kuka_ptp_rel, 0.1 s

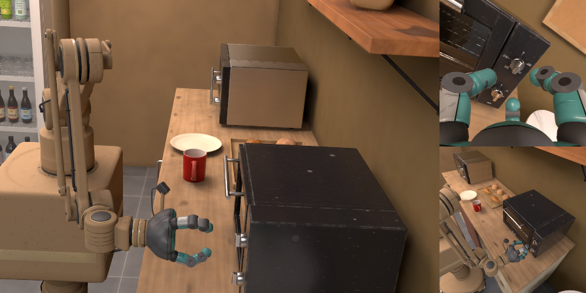R joints 69 55 161 90 69 0, 430 -471 1093, 100 1 0, 1 -100 0, 49, tips 0 -35 119, 30 18 120, -30 18 120. Torso joints 208. Camera 410 -1513 1723, 4 93 -37, 100 -2 6

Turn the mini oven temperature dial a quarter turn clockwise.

PTP_REL {A1 -0.86, A2 0.50, A3 -1.00, A4 0.03, A5 -0.86, A6 -0.03}
GRIP(42.1)
SET_thumb({thumb_x 0.0, thumb_y 3.0, thumb_z 0.0})
SET_index({index_x -2.0, index_y -1.0, index_z 0.0})
SET_middle({middle_x 2.0, middle_y -1.0, middle_z 0.0})
